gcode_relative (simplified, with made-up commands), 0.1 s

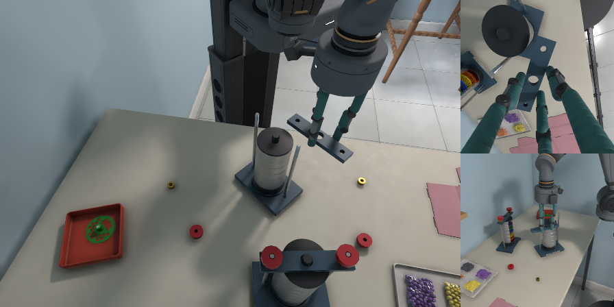R 445 -189 208, 1 0 -100, -93 36 -1, 43. Base. Camera 668 -539 657, -50 30 -81, 54 84 -2

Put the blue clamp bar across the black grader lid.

G91 G1 X-11.5 Y-8.5 Z13.2 A0.0 B0.0 C0.0 S29.8
